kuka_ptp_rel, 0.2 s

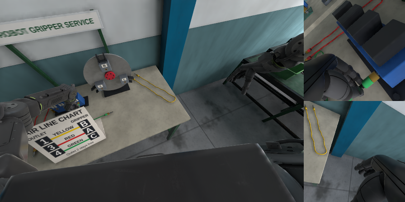R joints 17 127 -26 126 -68 47 -149, 356 -390 382, -28 15 -95, 94 -15 -30, 81, tips 13 -10 103, 18 89 104, 3 90 105, -11 90 102, -24 88 86. L joints 69 46 -109 51 73 -63 125, 531 488 60, 11 -18 -98, 25 -95 20, 1, tips 12 -31 106, 21 -45 106, 6 -44 106, -8 -36 47, -18 -35 43. Torso joints 866. Base. Camera 116 -9 703, 53 -6 -84, -12 -99 0

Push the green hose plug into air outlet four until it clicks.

R: PTP_REL {A1 0.12, A2 0.07, A3 -0.09, A4 0.10, A5 0.01, A6 -0.03, A7 0.01}
L: PTP_REL {A1 -0.09, A2 -0.49, A3 0.29, A4 -1.12, A5 0.27, A6 -0.02, A7 -0.76}
L: GRIP(0.0)
